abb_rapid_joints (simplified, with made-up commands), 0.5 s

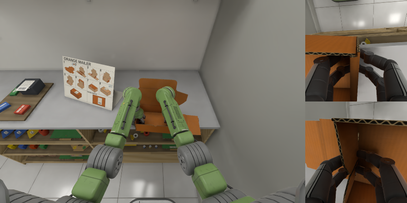R joints -15 10 51 38 30 -127 -32, 570 -130 873, 2 -25 -97, 1 97 -25, 0, tips 19 -6 147, 18 8 144, -18 4 143, -18 -10 145. L joints -12 5 56 39 44 -125 -40, 561 96 871, 1 -1 -100, 9 100 -1, 3, tips 18 8 142, 18 -11 142, -18 -11 142, -18 7 142. Torso joints 731. Base. Head 0 48. Camera 111 -2 1576, 67 0 -75, 0 -100 0
T_ROB_R: MoveAbsJ [-15.4,10.0,51.2,38.4,30.5,-127.4,-31.5], v10, fine, tool0;
T_ROB_R: g_MoveTo 0.0;
T_ROB_R: Set_thumb [18.6,-6.0,146.8];
T_ROB_R: Set_index [18.4,7.5,144.0];
T_ROB_R: Set_middle [-18.4,3.8,143.3];
T_ROB_R: Set_ring [-18.4,-10.2,145.1];
T_ROB_L: MoveAbsJ [-11.6,5.4,56.2,39.1,44.1,-124.7,-39.8], v10, fine, tool0;
T_ROB_L: g_MoveTo 2.6;
T_ROB_L: Set_thumb [18.5,7.5,142.0];
T_ROB_L: Set_index [18.4,-11.1,142.0];
T_ROB_L: Set_middle [-18.4,-11.2,142.1];
T_ROB_L: Set_ring [-18.4,7.3,141.9];
Set_torso [731.1];
Set_base [0.0,0.0,0.0];
Set_head [-0.1,48.1];

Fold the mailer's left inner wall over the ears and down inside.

T_ROB_R: MoveAbsJ [-25.5,18.1,46.4,31.6,29.4,-124.9,-26.4], v200, fine, tool0;
T_ROB_R: Set_thumb [18.4,4.9,141.5];
T_ROB_R: Set_index [18.4,-1.8,140.3];
T_ROB_R: Set_middle [-18.4,-10.8,135.9];
T_ROB_R: Set_ring [-18.4,8.5,135.6];
T_ROB_L: MoveAbsJ [-0.6,-2.9,61.0,43.8,45.6,-127.6,-45.1], v200, fine, tool0;
T_ROB_L: g_MoveTo 0.0;
T_ROB_L: Set_thumb [18.5,-13.6,129.3];
T_ROB_L: Set_index [18.4,20.8,122.1];
T_ROB_L: Set_middle [-18.4,21.1,121.8];
T_ROB_L: Set_ring [-18.4,-26.6,117.9];
Set_base [0.0,0.1,0.0];
